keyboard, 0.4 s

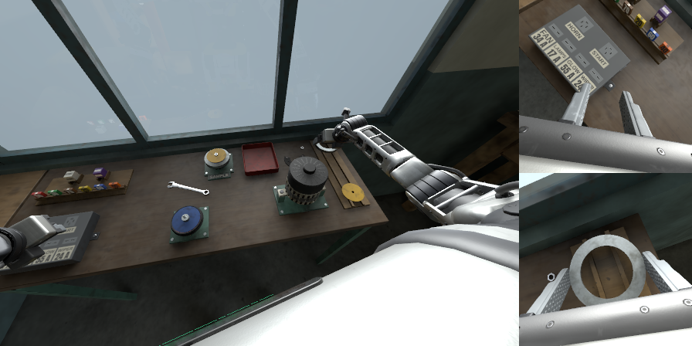R 298 516 576, -1 82 57, 100 0 2, 99. L -508 417 134, -43 81 40, 68 0 73, 42. Base. Head -20 52. Camera 1343, 0 79 62, 100 0 0

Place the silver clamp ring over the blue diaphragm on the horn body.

R> a43 r64 s18 q6 x10
